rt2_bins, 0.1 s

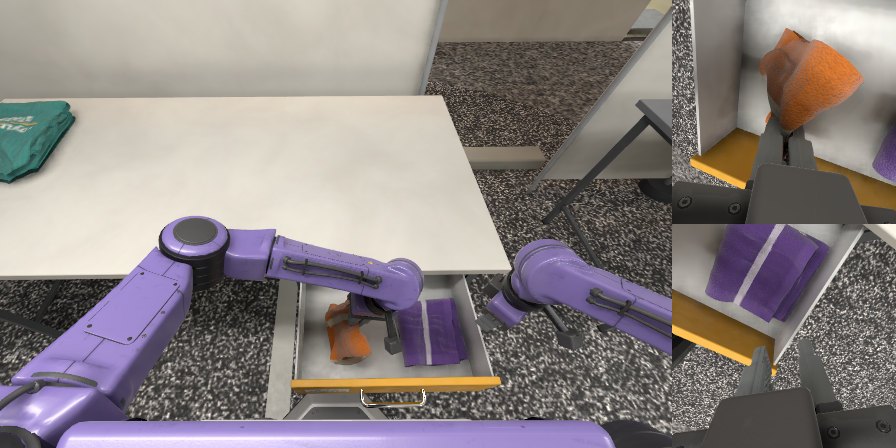R 314 -313 860, 0 0 -100, 65 -76 0, 29. L 336 -46 778, -1 32 -95, 1 -95 -32, 9. Base. Head 0 54. Camera 123 0 1454, 58 0 -81, 0 -100 0

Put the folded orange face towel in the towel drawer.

0 128 128 128 128 128 128 177 128 123 124 128 128 128 238 128 128 128 128 128
